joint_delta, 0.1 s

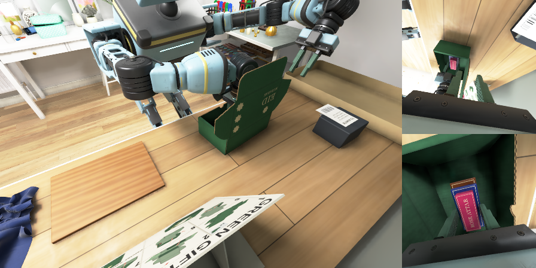R joints 128 10 -93 80 -85 88 -18, 546 -3 52, -1 1 -100, -100 3 1, 49. L joints 138 36 -89 64 -54 87 -60, 630 193 216, -3 -55 -84, 100 -3 -1, 32. Torso joints 294. Base. Camera 888 -439 503, -57 44 -69, 63 77 -2

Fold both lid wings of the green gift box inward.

R517504513505514518502500 L500501500502500499501500 B500500500
